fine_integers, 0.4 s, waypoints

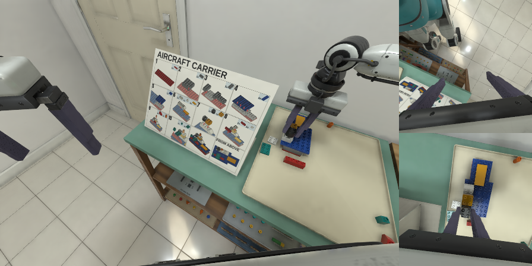R 470 -356 83, 0 0 -100, -56 -83 0, 30. L 340 250 244, 0 0 -100, 0 100 0, 128. Base. Camera 146 -7 497, 64 -6 -77, -9 -100 0
46977,-35632,8347,-30010,9231,-53,3023,33961,25029,24358,-20,31407,-5,12800,0,0,0

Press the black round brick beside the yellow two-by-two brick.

47268,-35945,7969,-30054,9085,-62,1949,33969,25032,24359,-23,31408,-8,12800,1,1,1
